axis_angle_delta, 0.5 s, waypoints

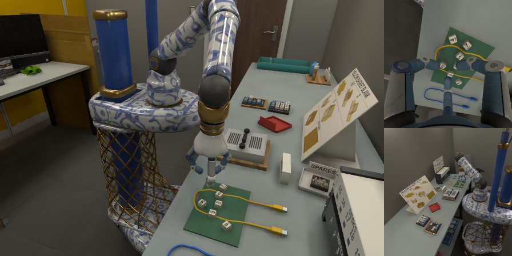R 366 -366 79, -1 2 -100, 99 -16 -1, 34, tips 0 -25 133, 22 13 133, -22 12 133. Base. Camera 492 -889 521, -28 83 -48, 94 33 2

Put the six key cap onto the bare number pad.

position: -0.1 -3.9 -5.9; rotation: -0.26 -0.27 0.93 2.6; thumb: 0.0 0.0 0.0; index: 0.0 0.0 0.1; middle: 0.0 0.0 0.0
base: 0.0 0.0 0.0
